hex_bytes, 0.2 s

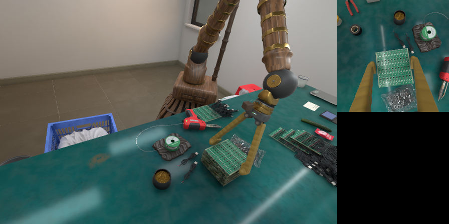R 294 511 445, -29 94 -17, -52 0 85, 140. Camera 594, 7 59 81, 99 -11 0

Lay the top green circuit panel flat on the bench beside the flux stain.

80080080080080080017C
